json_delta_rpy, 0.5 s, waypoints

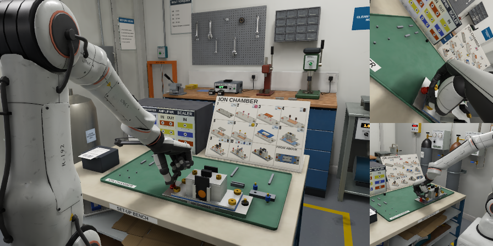R 573 32 42, 0 -25 -97, 100 -3 1, 0, tips 24 57 153, 28 73 154, 9 62 98, -14 57 88, -30 57 79. Base. Camera -169 -343 491, 88 40 -27, 40 -91 -3

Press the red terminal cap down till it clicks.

{"arm": {"position": {"x": -6.2, "y": -2.7, "z": -23.4}, "rotation": {"roll": -0.4, "pitch": 0.3, "yaw": 0.3}, "thumb": {"thumb_x": 1.4, "thumb_y": 9.2, "thumb_z": -3.4}, "index": {"index_x": 1.4, "index_y": -8.9, "index_z": -3.5}, "middle": {"middle_x": 0.0, "middle_y": 1.0, "middle_z": -8.0}, "ring": {"ring_x": 0.3, "ring_y": 1.6, "ring_z": -7.6}, "little": {"little_x": 0.1, "little_y": 2.0, "little_z": -6.1}}, "base": {"forward": 0.2, "left": 0.4, "turn_left": 0.0}}
